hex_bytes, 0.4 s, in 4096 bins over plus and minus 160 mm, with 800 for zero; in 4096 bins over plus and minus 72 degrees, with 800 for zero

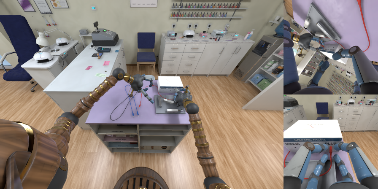R 344 653 651, 3 38 93, 70 66 -29, 35, tips 0 -27 179, 27 0 178, 0 27 178, -27 0 179. L 62 557 607, 75 62 21, -63 78 -5, 21, tips 0 20 163, 146 0 158, 0 -20 163, -146 0 157. Base. Camera 701, 0 72 69, 100 0 0

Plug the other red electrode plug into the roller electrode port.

7F67F17BA800800800D1B8008008008008008008008008008118037FF948A5064B5838F0918E49800800800800800800800800800800800800800800800
